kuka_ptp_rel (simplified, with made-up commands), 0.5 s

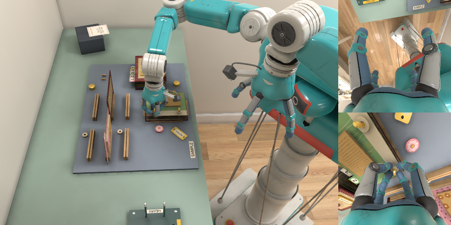R joints 18 81 -30 121 76 -83 63, 338 -423 55, 0 0 -100, 92 -39 0, 15, tips 0 -15 123, 15 0 123, 0 14 123, -14 0 123. L joints 117 25 -64 83 -64 103 -1, 352 -36 396, 0 0 -100, 0 -100 0, 126, tips 0 73 123, 73 0 123, 0 -73 123, -73 0 123. Torso joints 444. Base. Camera 797 151 883, -45 -48 -75, -76 65 3

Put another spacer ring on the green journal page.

R: PTP_REL {A1 -0.29, A2 -0.19, A3 -0.22, A4 -0.28, A5 -0.39, A6 0.37, A7 -0.21}
R: GRIP(11.5)
L: PTP_REL {A1 0.01, A2 -0.06, A3 -0.02, A4 -0.09, A5 -0.01, A6 0.01, A7 -0.04}
